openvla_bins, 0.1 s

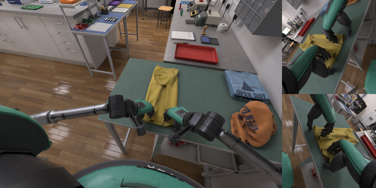R 137 139 524, 1 62 79, -41 -71 56, 40, tips 15 19 124, 21 74 125, 4 74 125, -13 75 122, -27 77 109. L 20 116 543, 3 61 79, -79 50 -36, 40, tips 15 -19 125, 21 -75 125, 4 -74 125, -13 -74 122, -28 -77 110. Base. Head 15 50. Camera 1414, -1 -62 -78

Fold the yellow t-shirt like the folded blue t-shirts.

128 128 128 128 128 128 99 128 129 128 128 128 128 128 128 128 128 128 128 128 128 128 128 128 128 128 128 128 99 128 129 128 128 128 128 128 128 128 128 127 128 128 126 127 128 128 128 128 128
